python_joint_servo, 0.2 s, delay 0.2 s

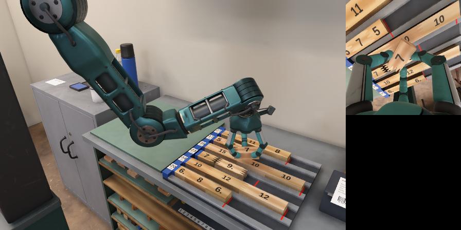R joints 46 22 92 39 -97 111, 444 -276 96, 6 -7 -100, -85 -53 -2, 42, tips 0 -34 152, 23 13 151, -23 13 151. Torso joints 778. Base. Camera -181 -561 579, 64 61 -46, 67 -74 -5
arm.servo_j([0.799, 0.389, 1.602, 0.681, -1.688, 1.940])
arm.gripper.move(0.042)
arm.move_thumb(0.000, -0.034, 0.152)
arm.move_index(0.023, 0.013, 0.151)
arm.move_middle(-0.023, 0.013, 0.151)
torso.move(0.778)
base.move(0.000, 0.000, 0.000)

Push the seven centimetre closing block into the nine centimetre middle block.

arm.servo_j([0.905, 0.395, 1.514, 0.558, -1.478, 2.236])
arm.gripper.move(0.028)
arm.move_thumb(0.000, -0.024, 0.149)
arm.move_index(0.018, 0.009, 0.149)
arm.move_middle(-0.018, 0.008, 0.150)
